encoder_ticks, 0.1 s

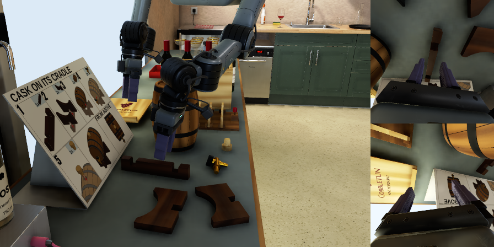R joints 11 10 -43 109 33 -100 52, 440 -65 132, 24 2 -97, 63 76 18, 94. L joints 37 -3 12 52 -36 -86 -50, 628 190 72, 5 -20 -98, 97 23 0, 40. Torso joints 570. Base. Camera 1310 645 464, -81 -46 -36, -50 87 0
2171,2157,1559,3285,2423,905,2640,94,2470,2014,2186,2639,1644,1066,1484,40,570,0,0,2048

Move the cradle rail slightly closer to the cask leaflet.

2171,2157,1559,3284,2423,904,2640,94,2470,2016,2182,2634,1647,1072,1484,40,570,0,0,2048
